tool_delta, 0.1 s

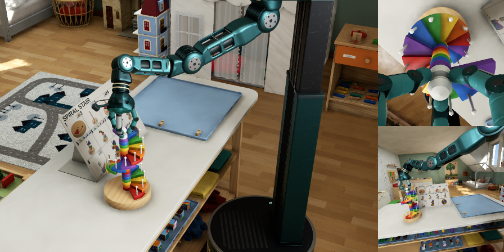R -230 1032 1648, 1 100 0, 11 0 99, 24, tips 0 -21 152, 17 10 152, -17 10 152. Base. Camera 1327, 0 52 85, 100 -1 0

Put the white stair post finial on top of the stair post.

R499500500500500500485t500510496i491492495m510490493 B500500500
